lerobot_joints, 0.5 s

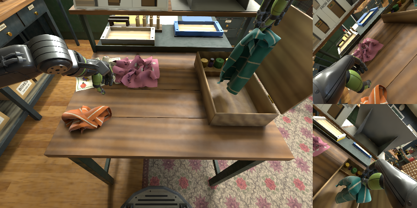R joints 108 60 -80 93 78 -78 32, 558 -312 320, 10 0 -100, 99 2 10, 0, tips 16 44 124, 22 55 125, 3 51 124, -13 49 122, -28 50 109. L joints 92 58 -87 123 64 -70 53, 468 192 147, 1 0 -100, -96 27 -1, 29, tips 15 -25 124, 21 -69 125, 4 -69 125, -13 -69 122, -27 -71 109. Torso joints 357. Base. Head 0 52. Camera 98 13 522, 61 -1 -79, 0 -100 1
{"right_j1.pos": 107.8, "right_j2.pos": 59.7, "right_j3.pos": -80.0, "right_j4.pos": 92.6, "right_j5.pos": 78.2, "right_j6.pos": -78.2, "right_j7.pos": 32.3, "right_grip.pos": 0, "right_thumb_x.pos": 15.7, "right_thumb_y.pos": 43.5, "right_thumb_z.pos": 124.0, "right_index_x.pos": 21.7, "right_index_y.pos": 55.2, "right_index_z.pos": 125.3, "right_middle_x.pos": 3.3, "right_middle_y.pos": 51.2, "right_middle_z.pos": 124.5, "right_ring_x.pos": -12.6, "right_ring_y.pos": 48.7, "right_ring_z.pos": 121.8, "right_little_x.pos": -27.8, "right_little_y.pos": 50.5, "right_little_z.pos": 109.3, "left_j1.pos": 92.3, "left_j2.pos": 58.2, "left_j3.pos": -87.4, "left_j4.pos": 122.8, "left_j5.pos": 63.6, "left_j6.pos": -69.8, "left_j7.pos": 53.2, "left_grip.pos": 30, "left_thumb_x.pos": 15.0, "left_thumb_y.pos": -24.9, "left_thumb_z.pos": 124.1, "left_index_x.pos": 21.2, "left_index_y.pos": -68.6, "left_index_z.pos": 125.0, "left_middle_x.pos": 3.9, "left_middle_y.pos": -68.8, "left_middle_z.pos": 125.3, "left_ring_x.pos": -12.8, "left_ring_y.pos": -68.6, "left_ring_z.pos": 121.9, "left_little_x.pos": -27.5, "left_little_y.pos": -70.9, "left_little_z.pos": 108.8, "t1.pos": 356.7, "forward.pos": 0.0, "left.pos": 0.0, "turn_left.pos": 0.0, "pan.pos": 0.0, "tilt.pos": 51.9}

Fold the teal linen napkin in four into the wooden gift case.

{"right_j1.pos": 114.7, "right_j2.pos": 59.7, "right_j3.pos": -77.3, "right_j4.pos": 95.3, "right_j5.pos": 80.2, "right_j6.pos": -80.6, "right_j7.pos": 32.6, "right_grip.pos": 0, "right_thumb_x.pos": 18.8, "right_thumb_y.pos": 71.1, "right_thumb_z.pos": 109.0, "right_index_x.pos": 19.9, "right_index_y.pos": 38.9, "right_index_z.pos": 118.1, "right_middle_x.pos": 4.7, "right_middle_y.pos": 44.6, "right_middle_z.pos": 120.7, "right_ring_x.pos": -12.5, "right_ring_y.pos": 49.2, "right_ring_z.pos": 121.1, "right_little_x.pos": -27.8, "right_little_y.pos": 50.5, "right_little_z.pos": 109.3, "left_j1.pos": 92.3, "left_j2.pos": 58.2, "left_j3.pos": -87.4, "left_j4.pos": 122.8, "left_j5.pos": 63.6, "left_j6.pos": -69.7, "left_j7.pos": 53.2, "left_grip.pos": 30, "left_thumb_x.pos": 14.7, "left_thumb_y.pos": -24.2, "left_thumb_z.pos": 124.4, "left_index_x.pos": 20.9, "left_index_y.pos": -69.4, "left_index_z.pos": 125.9, "left_middle_x.pos": 3.8, "left_middle_y.pos": -68.3, "left_middle_z.pos": 125.5, "left_ring_x.pos": -12.2, "left_ring_y.pos": -68.3, "left_ring_z.pos": 122.0, "left_little_x.pos": -27.4, "left_little_y.pos": -71.0, "left_little_z.pos": 108.8, "t1.pos": 356.9, "forward.pos": -0.1, "left.pos": 0.0, "turn_left.pos": 0.0, "pan.pos": -0.1, "tilt.pos": 51.9}
